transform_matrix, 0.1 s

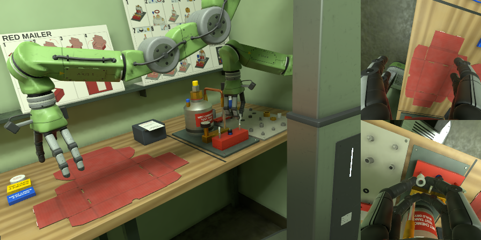R 252 102 107, 0 0 -100, -51 86 0, 11, tips 19 -13 146, 18 14 146, -18 5 143, -18 -6 143. L 73 764 179, 0 0 -100, 92 40 0, 126, tips 18 74 147, 18 -74 147, -18 -74 147, -18 74 147. Base. Camera -633 701 458, 88 -35 -31, -41 -91 -12
right matrix: -0.860 -0.510 -0.002 0.252 -0.510 0.860 -0.001 0.102 0.002 0.000 -1.000 0.107; gripper: 0.011; thumb: 0.019 -0.013 0.146; index: 0.018 0.014 0.146; middle: -0.018 0.005 0.143; ring: -0.018 -0.006 0.143
left matrix: -0.397 0.918 0.000 0.073 0.918 0.397 -0.002 0.764 -0.002 -0.001 -1.000 0.179; gripper: 0.126; thumb: 0.018 0.074 0.147; index: 0.018 -0.074 0.147; middle: -0.018 -0.074 0.147; ring: -0.018 0.074 0.147
base: 0.000 0.000 0.000

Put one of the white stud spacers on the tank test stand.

right matrix: -0.860 -0.510 -0.002 0.252 -0.510 0.860 0.000 0.103 0.002 0.001 -1.000 0.093; gripper: 0.000; thumb: 0.019 0.000 0.141; index: 0.018 -0.005 0.138; middle: -0.018 -0.005 0.138; ring: -0.018 0.003 0.139
left matrix: -0.396 0.918 0.000 0.073 0.918 0.396 -0.002 0.764 -0.002 0.000 -1.000 0.179
